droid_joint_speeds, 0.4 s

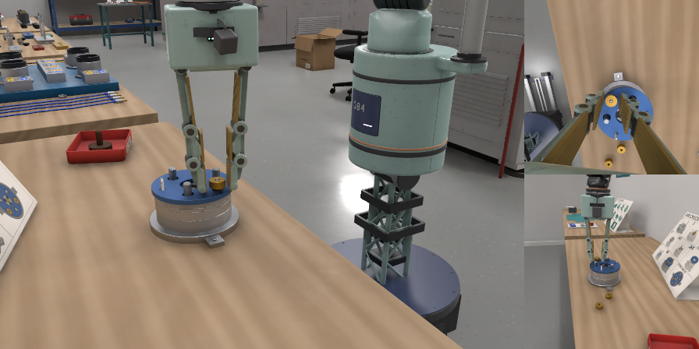R joints -31 50 83 0 47 -42, 804 470 946, 0 0 -100, 96 -28 0, 33. Torso joints 163. Camera 1084 1135 1231, -44 -82 -37, -88 48 -1

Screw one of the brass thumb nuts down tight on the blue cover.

[0.00, 0.00, 0.00, 0.01, 0.01, -1.52, 0.81, 0.000]
